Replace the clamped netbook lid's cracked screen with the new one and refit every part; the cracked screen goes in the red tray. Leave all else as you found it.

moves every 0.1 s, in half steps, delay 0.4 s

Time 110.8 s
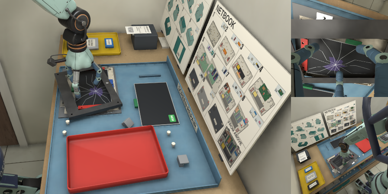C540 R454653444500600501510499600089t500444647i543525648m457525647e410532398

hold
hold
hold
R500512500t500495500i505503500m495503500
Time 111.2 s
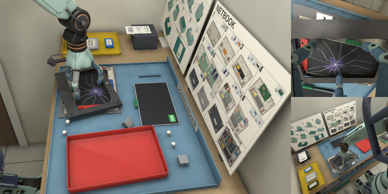C540 R454653444500600501510499600108t500438647i553531647m447531647e410532398

R502520499t500485500i514508500m487508500
R502516499
R500506500
Rt500495499m494503499
Rt500495498i504501498m492504498
Rt500494498i505501499m491505498
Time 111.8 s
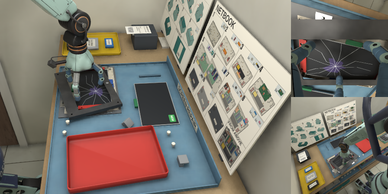C540 R454655444500600501510499600120t500432647i558534647m441534647e411532399

Rt500494498i506501498m490506497
Rt500493497m489507496
Ri507501498m488508496
Rt500492498m487508495
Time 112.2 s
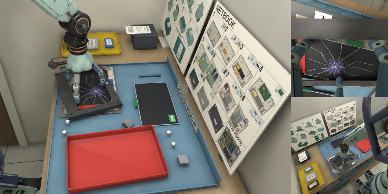C540 R455656444501600501510499600130t500426648i564538648m439535648e411532400

Rt500491498i508501497m486509494
R499498498m485510493
R499492498t500490497i509500497m484511493
R499486498t500491497i509500497m483512492
R498480501i510500497m482512492
R498476501m480513491
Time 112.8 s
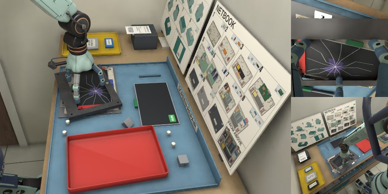C540 R455656444501600501510499600131t500425647i564539648m439535649e411532399

R500478500i510500497m479514490
R500486500m478515489
Rt500493498i511500497m477515489
Rm475516488
